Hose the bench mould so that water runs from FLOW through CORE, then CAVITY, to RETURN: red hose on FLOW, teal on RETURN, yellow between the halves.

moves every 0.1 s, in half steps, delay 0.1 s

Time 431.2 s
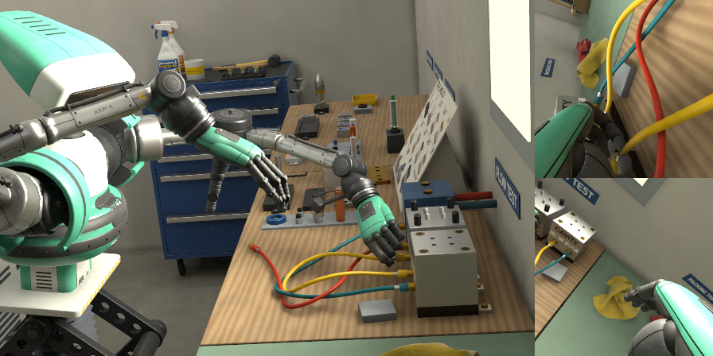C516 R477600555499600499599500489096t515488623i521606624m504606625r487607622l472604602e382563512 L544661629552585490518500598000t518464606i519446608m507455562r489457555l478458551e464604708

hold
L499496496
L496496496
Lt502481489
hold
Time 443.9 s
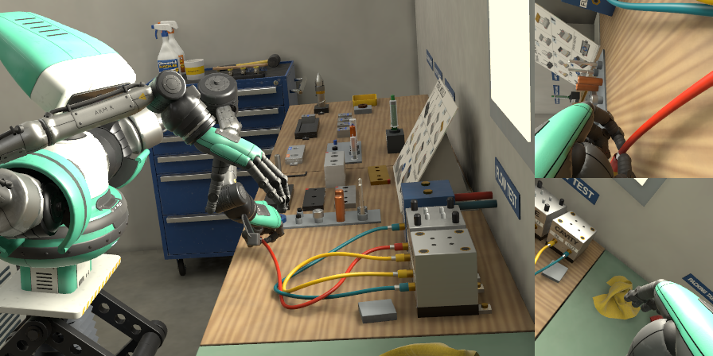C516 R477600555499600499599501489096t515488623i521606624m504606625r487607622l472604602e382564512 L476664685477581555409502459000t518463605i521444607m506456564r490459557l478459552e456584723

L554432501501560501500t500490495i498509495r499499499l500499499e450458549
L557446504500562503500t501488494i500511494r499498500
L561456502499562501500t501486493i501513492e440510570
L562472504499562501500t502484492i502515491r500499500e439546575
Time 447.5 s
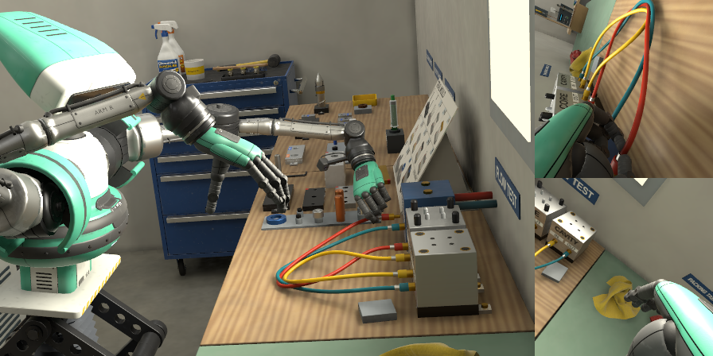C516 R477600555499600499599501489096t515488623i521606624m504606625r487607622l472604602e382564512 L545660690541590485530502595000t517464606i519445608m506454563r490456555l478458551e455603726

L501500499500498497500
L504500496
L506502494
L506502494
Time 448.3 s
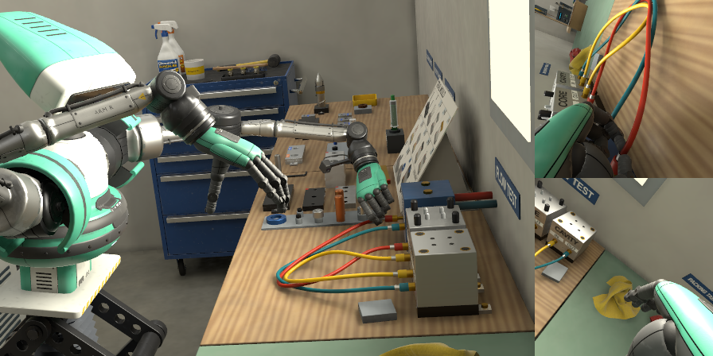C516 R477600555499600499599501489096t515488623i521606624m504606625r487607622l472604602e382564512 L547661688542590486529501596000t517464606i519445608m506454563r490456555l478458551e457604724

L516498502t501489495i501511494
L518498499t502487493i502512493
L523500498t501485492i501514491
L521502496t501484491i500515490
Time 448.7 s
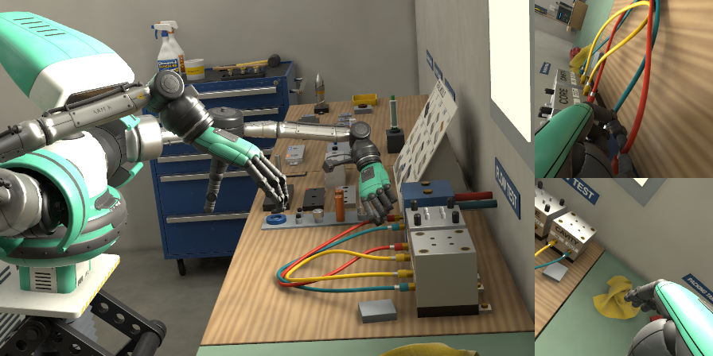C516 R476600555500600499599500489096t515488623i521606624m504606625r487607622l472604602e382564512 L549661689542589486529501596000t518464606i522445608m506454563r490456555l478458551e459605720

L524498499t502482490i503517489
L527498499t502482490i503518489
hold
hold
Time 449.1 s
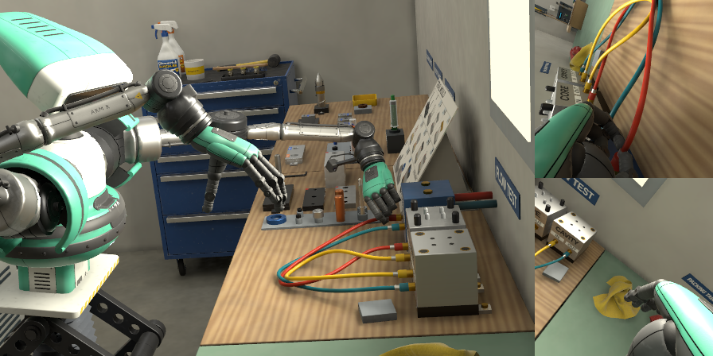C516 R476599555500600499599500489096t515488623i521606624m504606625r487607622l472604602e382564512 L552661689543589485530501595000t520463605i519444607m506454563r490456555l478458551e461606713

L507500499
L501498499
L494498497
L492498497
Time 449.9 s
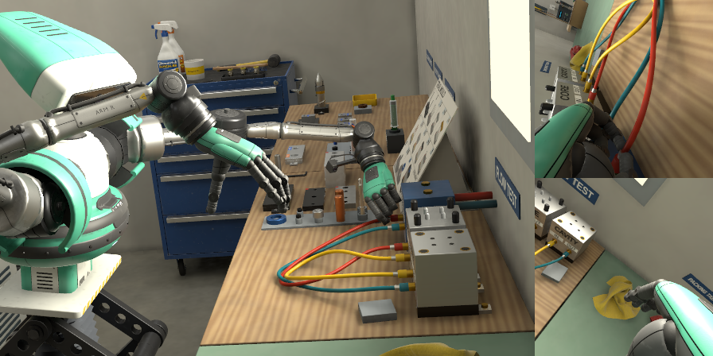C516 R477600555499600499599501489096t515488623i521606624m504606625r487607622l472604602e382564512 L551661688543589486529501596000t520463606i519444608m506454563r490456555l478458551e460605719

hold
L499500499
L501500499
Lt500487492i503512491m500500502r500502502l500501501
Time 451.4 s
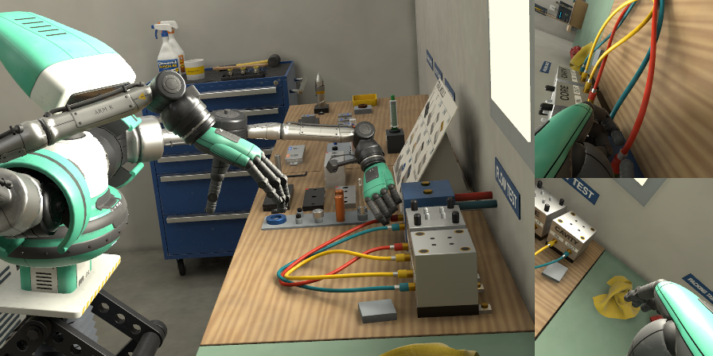C516 R477600555499600499599501489096t515488623i521606624m504606625r487607622l472604602e382564512 L551661688542589486530501596009t517470606i518436608m506456572r490460566l479461559e460606717

L499494501
L496476501499500499500
L490452504
L473426504
L455412505
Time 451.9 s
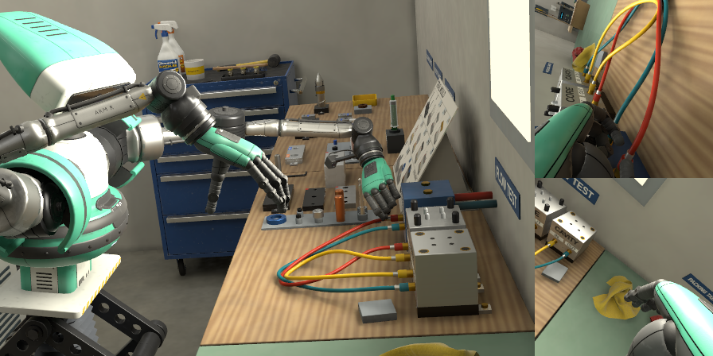C516 R477600555499600499599501489096t515488623i521606624m504606625r487607622l472604602e382564512 L550656689543589485530502596008t518469606i518436608m506456574r490460566l479461559e458603721

L435406507e441452580
L423406510
L424414507
L433426506
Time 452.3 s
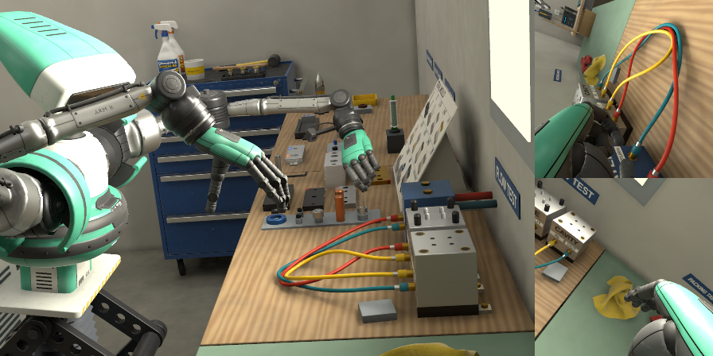C516 R477600555499600500599501489096t515488623i521606624m504606625r487607622l472604602e382563512 L538638690544589485529501596008t518469606i518436608m506456574r490460566l479461559e447595736

L449442505
L463458505
L480478503
hold
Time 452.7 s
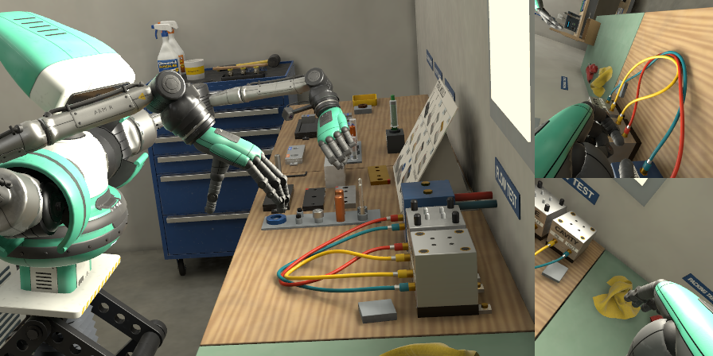C516 R477600555499600499599501489096t515488623i521606624m504606625r487607622l472604602e382563512 L527625691543589485529502596008t518469606i518436608m506456574r490460566l479461559e438592744

hold
hold
hold
hold
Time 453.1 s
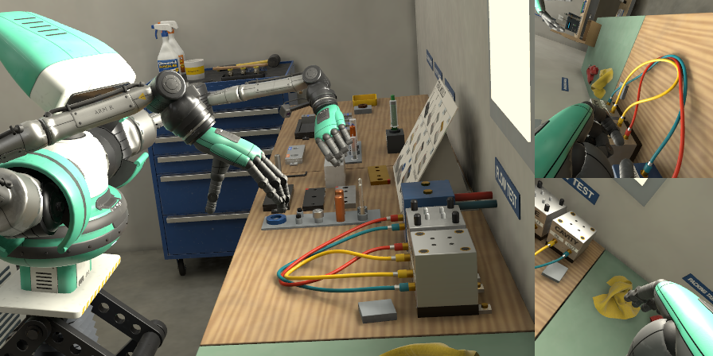C516 R477600555499600499599501489096t515488623i521606624m504606625r487607622l472604602e382564512 L526625691543589485530502595008t518469606i518436608m506456574r490460566l479461559e438592745

hold
hold
hold
hold
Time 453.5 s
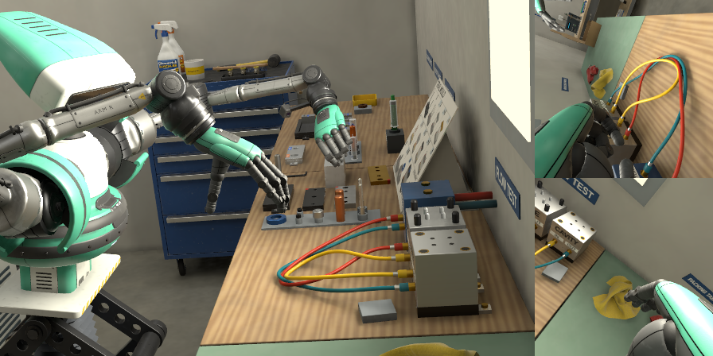C516 R477600555499600499599500489096t515488623i521606624m504606625r487607622l472604602e382563512 L526625691543589485530502595008t518469606i518436608m506456574r490460566l479461559e438592745

hold
hold
hold
hold
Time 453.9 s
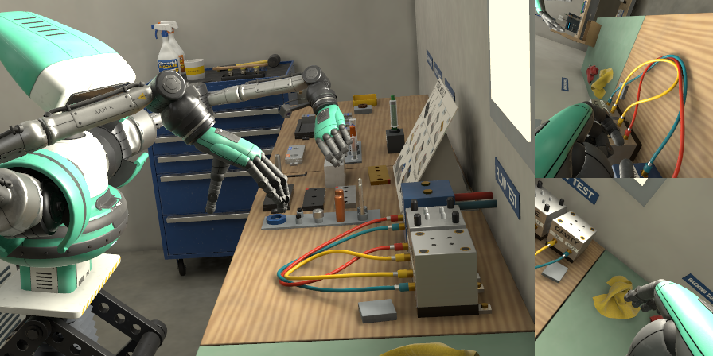C516 R477600555499600499599501489096t515488623i521606624m504606625r487607622l472604602e382563512 L526625691543589485530502595008t518469606i518436608m506456574r490460566l479461559e438592745

done
